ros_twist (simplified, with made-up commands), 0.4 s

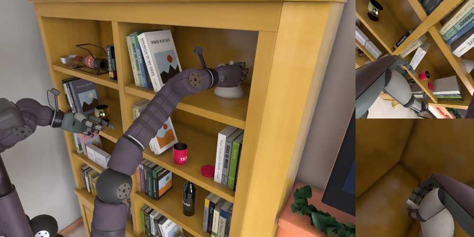R 699 -215 1733, 93 36 -6, 36 -93 7, 17, tips 15 25 140, 21 57 141, 4 57 141, -13 57 136, -27 60 121. L 320 69 1537, 44 -87 -24, -77 -50 41, 55, tips 15 7 140, 15 -90 140, 7 -35 79, -9 -32 70, -22 -32 63. Camera -112 -594 1934, 71 55 -43, 62 -79 1

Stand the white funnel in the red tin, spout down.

right_twist: {linear: {x: 0.000, y: 0.000, z: 0.000}, angular: {x: 0.00, y: 0.00, z: 0.00}}
right_gripper: {position: 0.000}
right_thumb: {thumb_x: 0.000, thumb_y: 0.011, thumb_z: -0.003}
right_index: {index_x: 0.000, index_y: -0.006, index_z: -0.003}
right_middle: {middle_x: 0.000, middle_y: -0.004, middle_z: -0.001}
right_ring: {ring_x: 0.000, ring_y: -0.012, ring_z: 0.000}
right_little: {little_x: 0.000, little_y: -0.013, little_z: 0.000}
left_twist: {linear: {x: 0.000, y: 0.000, z: 0.000}, angular: {x: 0.00, y: 0.00, z: 0.00}}
left_gripper: {position: 0.055}
left_thumb: {thumb_x: 0.000, thumb_y: 0.000, thumb_z: 0.000}
left_index: {index_x: 0.000, index_y: 0.000, index_z: 0.000}
left_middle: {middle_x: 0.000, middle_y: 0.000, middle_z: 0.000}
left_ring: {ring_x: 0.000, ring_y: 0.000, ring_z: 0.000}
left_little: {little_x: 0.000, little_y: 0.000, little_z: 0.000}
